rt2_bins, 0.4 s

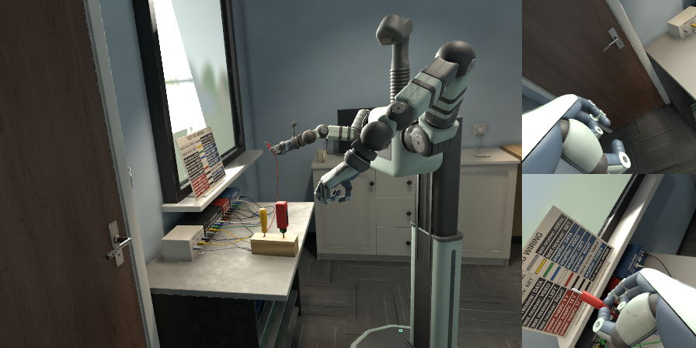R 407 -570 375, 98 21 -6, 15 -86 -49, 0, tips 14 30 90, 16 45 92, 6 37 55, -8 35 49. L 478 381 406, -3 -17 -99, -99 16 0, 13, tips 14 -21 91, 14 -58 92, 6 -37 62, -8 -34 56. Base. Camera 836 1247 739, -19 -95 -25, -97 22 -8

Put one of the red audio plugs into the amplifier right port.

0 116 114 76 121 178 110 255 128 128 128 128 128 128 128 128 128 128 128 128 128 128 128 128 128 128 211 128 128 128 128 128 128 128 128 128 128 128 128 128 128 128
